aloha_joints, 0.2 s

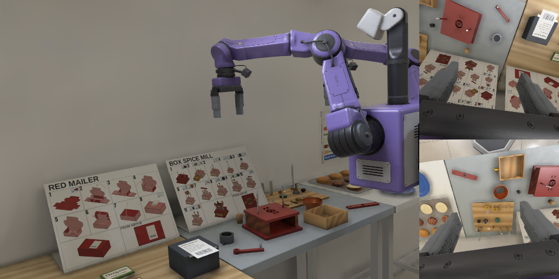R joints 152 37 73 106 100 123 -156, 360 -103 462, -1 0 -100, 0 100 0, 94. L joints 164 -13 -33 84 54 -108 4, 482 358 460, -1 0 -100, 0 100 0, 94. Torso joints 828. Base. Camera -533 1238 568, 78 -61 -15, -62 -78 -7
[2.862, -0.232, -0.578, 1.468, 0.950, -1.894, 0.077, 1.00, 2.655, 0.638, 1.270, 1.853, 1.748, 2.138, -2.727, 1.00, 0.828, 0.000, 0.000, 0.000]

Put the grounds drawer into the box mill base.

[2.839, -0.219, -0.578, 1.443, 0.950, -1.895, 0.082, 1.00, 2.644, 0.622, 1.265, 1.834, 1.745, 2.134, -2.734, 1.00, 0.828, 0.009, 0.000, 0.038]
